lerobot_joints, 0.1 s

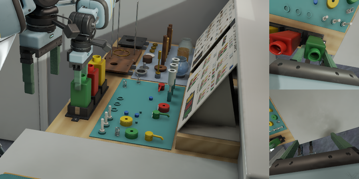R joints 139 53 -86 109 -70 106 -121, 443 -263 309, 0 0 -100, 0 -100 0, 110. L joints 126 41 -103 132 91 -80 96, 362 143 113, 0 0 -100, 10 -99 1, 57. Torso joints 407. Base. Camera 887 -1062 717, -24 87 -43, 95 30 6
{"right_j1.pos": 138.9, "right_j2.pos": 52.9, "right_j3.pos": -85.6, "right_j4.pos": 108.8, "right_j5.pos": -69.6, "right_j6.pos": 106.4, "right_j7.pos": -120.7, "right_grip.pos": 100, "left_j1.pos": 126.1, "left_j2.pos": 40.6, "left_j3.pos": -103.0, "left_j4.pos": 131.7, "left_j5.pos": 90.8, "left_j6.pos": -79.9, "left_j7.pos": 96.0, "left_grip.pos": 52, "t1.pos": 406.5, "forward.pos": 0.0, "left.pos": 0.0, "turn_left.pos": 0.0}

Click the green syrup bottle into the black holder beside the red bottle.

{"right_j1.pos": 138.8, "right_j2.pos": 52.8, "right_j3.pos": -85.7, "right_j4.pos": 108.7, "right_j5.pos": -69.7, "right_j6.pos": 106.4, "right_j7.pos": -120.7, "right_grip.pos": 100, "left_j1.pos": 125.4, "left_j2.pos": 40.6, "left_j3.pos": -103.4, "left_j4.pos": 131.6, "left_j5.pos": 89.7, "left_j6.pos": -79.5, "left_j7.pos": 96.0, "left_grip.pos": 43, "t1.pos": 406.4, "forward.pos": -0.1, "left.pos": 0.1, "turn_left.pos": 0.0}
